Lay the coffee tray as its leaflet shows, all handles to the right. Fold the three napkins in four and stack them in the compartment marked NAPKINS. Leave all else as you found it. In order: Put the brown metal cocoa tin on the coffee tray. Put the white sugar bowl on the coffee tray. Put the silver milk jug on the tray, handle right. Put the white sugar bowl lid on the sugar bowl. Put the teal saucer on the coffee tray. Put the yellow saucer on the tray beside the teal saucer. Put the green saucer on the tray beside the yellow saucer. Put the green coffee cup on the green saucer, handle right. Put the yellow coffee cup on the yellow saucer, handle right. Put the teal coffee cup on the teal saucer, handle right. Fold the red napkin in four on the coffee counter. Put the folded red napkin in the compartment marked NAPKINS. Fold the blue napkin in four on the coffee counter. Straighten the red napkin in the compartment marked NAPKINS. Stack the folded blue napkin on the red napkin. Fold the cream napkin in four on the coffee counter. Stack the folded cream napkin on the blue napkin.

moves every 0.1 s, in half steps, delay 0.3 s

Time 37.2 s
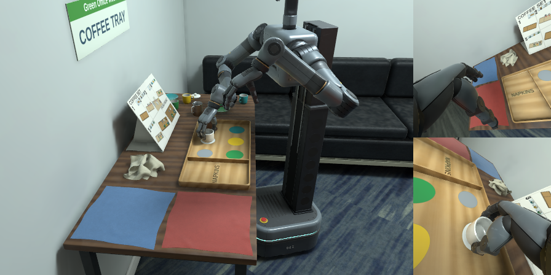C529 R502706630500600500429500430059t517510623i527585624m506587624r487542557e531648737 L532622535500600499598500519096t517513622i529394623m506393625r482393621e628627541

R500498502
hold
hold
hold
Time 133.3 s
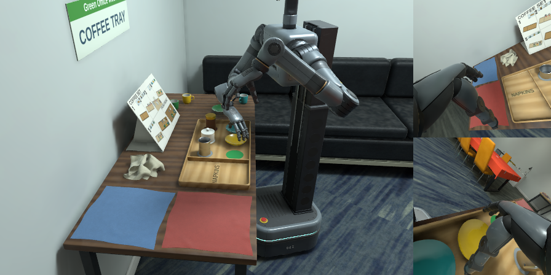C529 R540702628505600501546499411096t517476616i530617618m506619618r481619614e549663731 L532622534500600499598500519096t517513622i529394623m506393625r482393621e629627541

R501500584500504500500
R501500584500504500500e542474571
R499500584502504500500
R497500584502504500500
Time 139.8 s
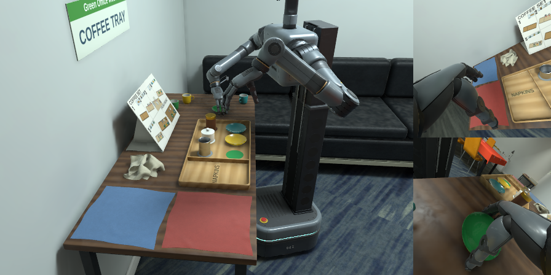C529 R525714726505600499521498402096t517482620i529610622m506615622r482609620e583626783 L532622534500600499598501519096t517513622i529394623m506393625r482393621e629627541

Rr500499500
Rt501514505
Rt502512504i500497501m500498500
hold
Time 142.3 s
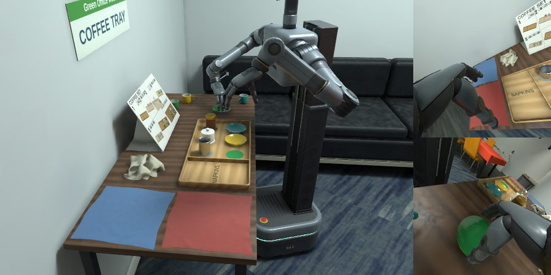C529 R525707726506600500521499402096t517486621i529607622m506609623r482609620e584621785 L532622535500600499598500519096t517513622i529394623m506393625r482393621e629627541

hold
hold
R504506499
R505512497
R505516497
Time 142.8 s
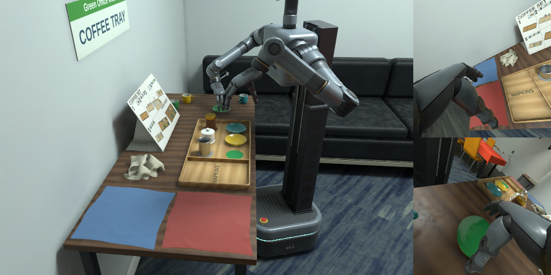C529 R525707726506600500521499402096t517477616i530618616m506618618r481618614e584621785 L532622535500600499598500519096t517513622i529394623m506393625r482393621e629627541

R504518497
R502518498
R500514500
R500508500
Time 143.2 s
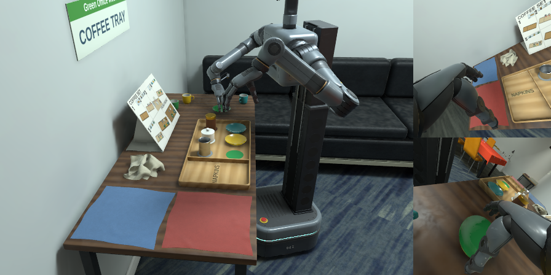C529 R526710726506600500521499402096t517477616i530618616m506618618r481618614e584622785 L532622535500600499598501519096t517513622i529394623m506393625r482393621e629627541

hold
R500500500
hold
hold
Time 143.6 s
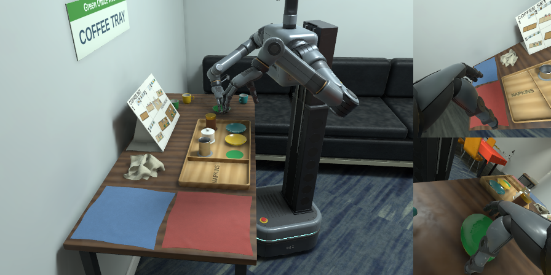C529 R526713726506600500521499402096t517477616i530618616m506618618r481618614e584624784 L532622535500600499598500519096t517513622i529394623m506393625r482393621e629627541

R500502500
R500504500
R500504500
R500504500
R500504500
R500504500
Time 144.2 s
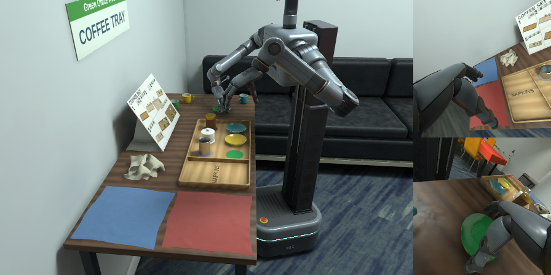C529 R526713726506600500521499402096t517477616i530618616m506618618r481618614e584624784 L532622535500600499598500519096t517513622i529394623m506393625r482393621e629627541

hold
R500504500
hold
R500504500
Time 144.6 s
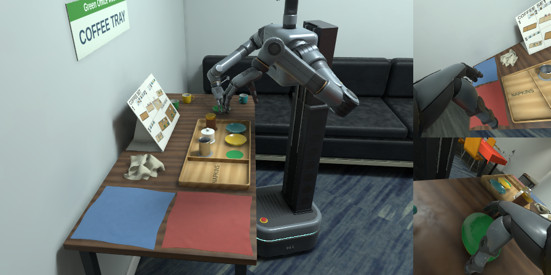C529 R526714726506600500521499402096t517477616i530618616m506618618r481618614e584625784 L532622535500600499598500519096t517513622i529394623m506393625r482393621e629627541

R500504502
R500504502
R500504500
R500500500
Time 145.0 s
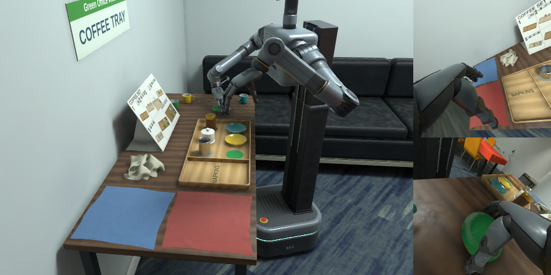C529 R526715726506600500521499402096t517477616i530618616m506618618r481618614e584626784 L532622535500600499598500519096t517513622i529394623m506393625r482393621e629627541

Rt500498499
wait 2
Rt500497499
hold
Rt501500500i500499501m500499501r500499501
R500500500t500508504i499493505m500493505r501493505
R500498500t500512506i499488507m500488507r501489507
Ri499487507m500487506r501488505
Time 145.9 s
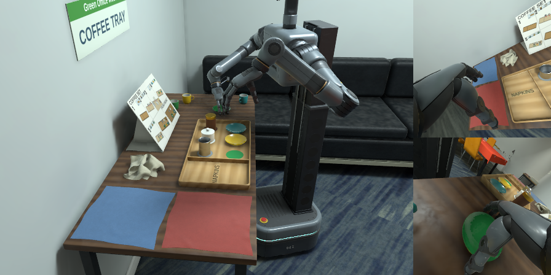C529 R526715726506600500521499402096t517475616i530618616m506619618r481618614e584626783 L532622535500600499598501519096t517513622i529394623m506393625r482393621e629627541

R500500502t500498499i499489504m500484504r501489503
Rt500501499i499494503m500491503r501491501
R499502504t500505501i500494502
Rt500509502
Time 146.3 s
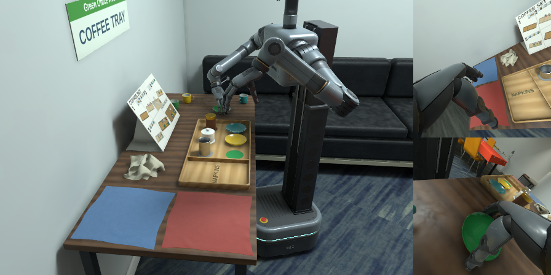C529 R526714725505600499521498402096t517482620i529608622m506615622r482608620e584625784 L532622534500600499598501519096t517513622i529394623m506393625r482393621e629627541

Rt500510503i500494502m500493501r500498500
Rt500509502i500492502
Rt500508502i499490503m500492501
Rt500508502i499489503r500498500
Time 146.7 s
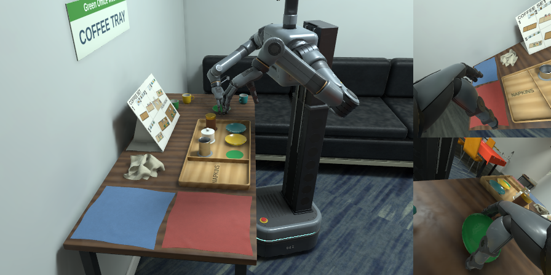C529 R526714725506600499521498402096t517483620i529606623m506611624r483599621e584625784 L532622535500600499598501519096t517513622i529394623m506393625r482393621e629627541

hold
Rt500508502i499487504r500496501
hold
hold
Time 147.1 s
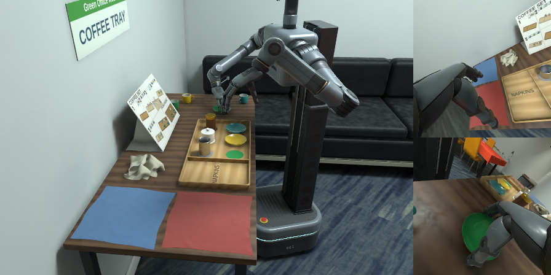C529 R526714725506600499521498402096t517487620i529607623m506608623r483600621e584625784 L532622534500600499598501519096t517513622i529394623m506393625r482393621e629627541

Rt500509502i499489503
hold
Ri499488504m500496501r500497500
hold
hold
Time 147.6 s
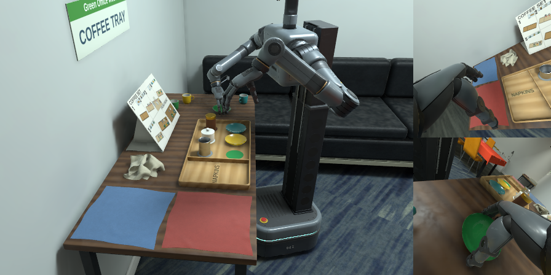C529 R526714725506600499521498402096t517487621i529607623m506607624r483599621e584625784 L532622534500600499598501519096t517513622i529394623m506393625r482393621e629627541

hold
hold
R498500502
Ri499488504r500496501
R498498502
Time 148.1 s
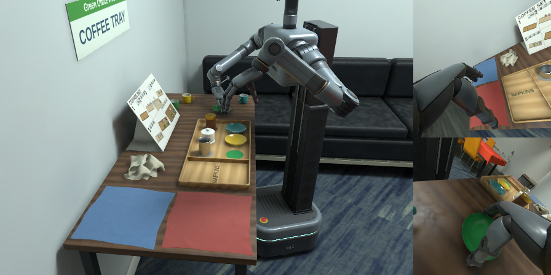C529 R526714725506600499521498402096t517487621i529607623m506607624r483600621e584625784 L532622534500600499598501519096t517513622i529394623m506393625r482393621e629627541

R500496502
R500496500
R500494500i500490503m500498500
R500492500
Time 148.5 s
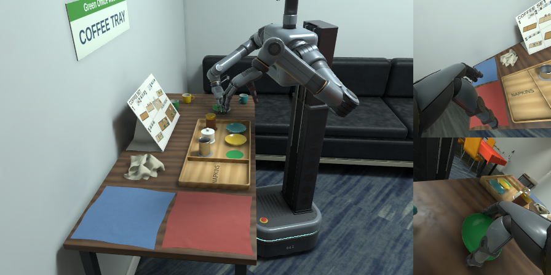C529 R526713726506600500521499402096t517486621i529606623m506606624r483599621e584625784 L532622535500600499598500519096t517513622i529394623m506393625r482393621e629627541

R500492500
R500490500
R500488500
R498488500
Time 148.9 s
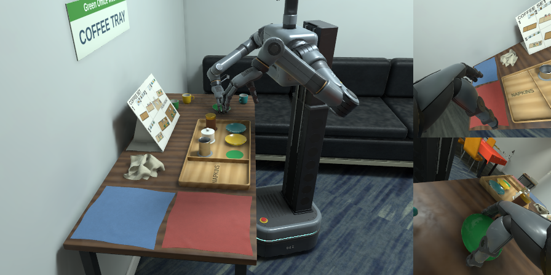C529 R526712726506600500521499402096t517486621i529606623m506606624r483599621e584624784 L532622535500600499598500519096t517513622i529394623m506393625r482393621e629627541

hold
hold
hold
R503492487
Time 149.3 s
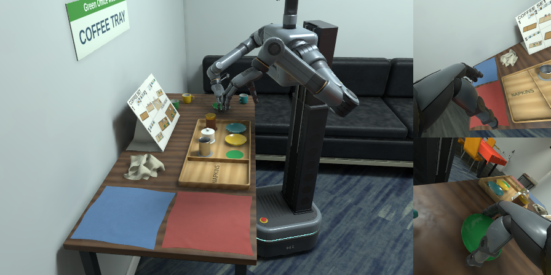C529 R525710726506600500521499402096t517486621i529606623m506606624r483599621e584622785 L532622535500600499598501519096t517513622i529394623m506393625r482393621e629627541

R507486474
R509480463
R510476453
R514474440
R517476427500502500500
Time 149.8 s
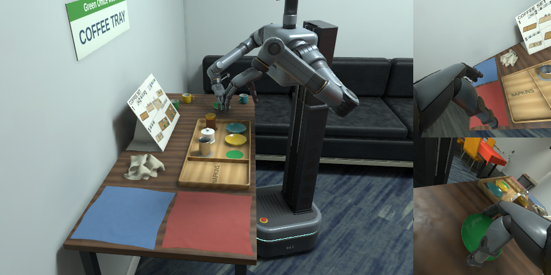C529 R526708723506600500521499402096t517486621i529606623m506606624r483599621e584622785 L532622535500600499598500519096t517513622i529394623m506393625r482393621e629627541

R522484420498508500500t499510502i500490503r500496501
R523490415498514500500i500491503
R523496415500518502500i500491503
R525498415500518502500i500491503
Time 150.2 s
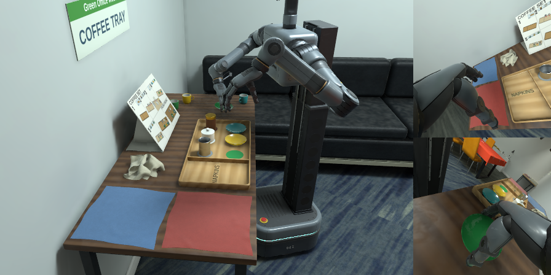C529 R529703710506600501520499402096t517486621i529606623m506606624r483599621e582623784 L532622535500600499598500519096t517513622i529394623m506393625r482393621e629627541

R525498413498516500500i500490503r500497501
R523500413498516500500i500490503
R519500414498516500500i500489503
R514498413498518500500i500489503e511578445
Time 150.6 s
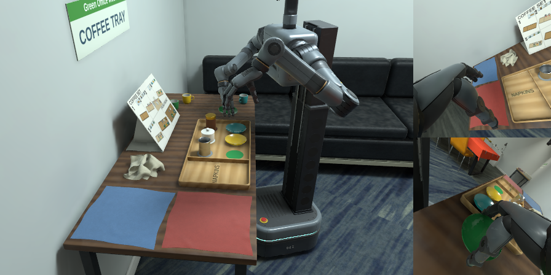C529 R534702692505600500508500400096t517486621i529606623m506607624r483599621e582632781 L532622535500600499598500519096t517513622i529394623m506393625r482393621e629627541

R508498414500524500500i500489503e517580435
R505500415500528502500i500490503e520574428
R501500416498530502500i500490503e520568422
R496500415498532500500i500490503e519562416
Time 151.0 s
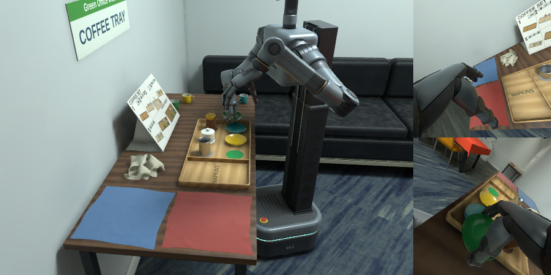C529 R539702672505600499496499400096t517487621i529606623m506607624r483599622e583648771 L532622535500600499598500519096t517513622i529394623m506393625r482393621e629627541

R494500415500530500500i500489503e516554411
R494498415500530502500i500489503e516546409
R494498415500530502500i501490503
R494500415498530500500i501490503
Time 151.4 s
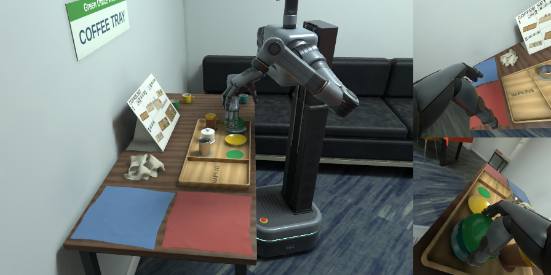C529 R539703653505600497473499404096t517487621i529606623m506607624r483600622e587663754 L532622535500600499598500519096t517513622i529394623m506393625r482393621e629627541

R494500415498532500500t500510502i501490503
R494500415500532502500i501490503e480514425
R496498415500530502500i501490503e443508443
R494500415498530500500t500509502i501490503e429504443
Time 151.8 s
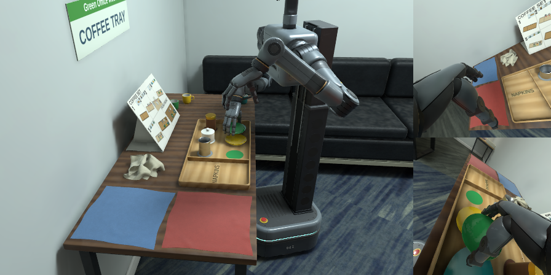C529 R538703634504600496452499413096t517487621i529606623m506607624r483600622e589672733 L532622535500600499598500519096t517513622i529394623m506393625r482393621e629627541

R494500415498530500500i501490503e433498436
R495500417500530500500i501490503e461494422
R495498419500528500500i501490503e482490416
R499498427498526500500i501490503e476486425
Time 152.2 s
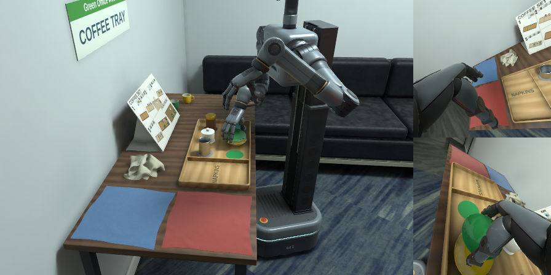C529 R536703615503600496432499427096t517487621i529606623m506607624r483600622e580674718 L532622535500600499598501519096t517513622i529394623m506393625r482393621e629627541

R498502451498518500500i501490503e478488454
R498504480i501490503
Ri501490503
Ri501490503
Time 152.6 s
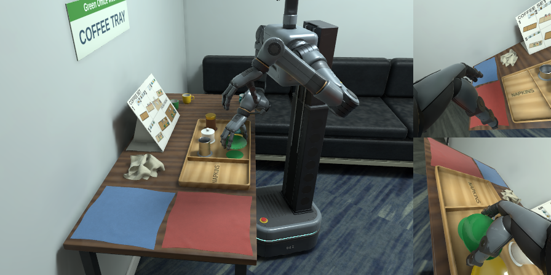C529 R535703597502600496418499443096t517487621i529606623m506607624r483600622e573672700 L532622534500600499598501519096t517513622i529394623m506393625r482393621e629627541

R500498502i501490503
Ri501490503
Ri501490503
R498506498t499510502i501490503e492498500
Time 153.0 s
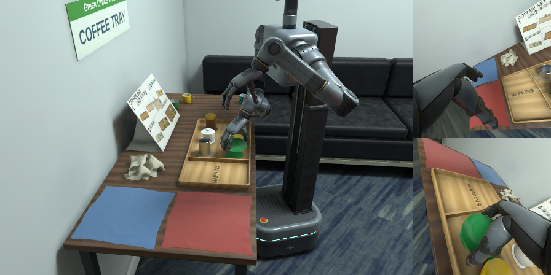C529 R535703595502600495416499446096t517487621i529606623m506607624r483600622e572671698 L532622535500600499598500519096t517513622i529394623m506393625r482393621e629627541

R497512496i501490503e484496499
R497516495i501490503e480496500
R496516493i501490503e480496500
R497514495i501490503e479494498
